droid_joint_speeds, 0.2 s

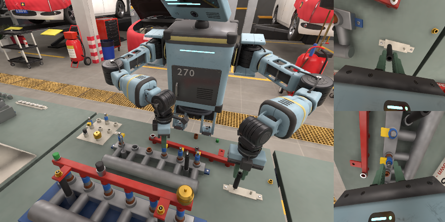R joints 92 19 -94 91 83 -84 143, 455 -51 966, 1 0 -100, 94 34 0, 24. L joints 92 43 -95 88 -95 79 -135, 506 261 944, 0 0 -100, 0 100 0, 17. Torso joints 510. Base. Camera 982 140 1486, -80 -27 -54, -32 95 0

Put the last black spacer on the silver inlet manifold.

[0.08, 0.09, 0.08, 0.10, 0.07, -0.10, -0.01, 0.79, 0.32, -0.08, 0.17, 0.10, 0.21, 0.39, 0.16, 1.00, 0.000, 0.000, 0.000, 0.00]
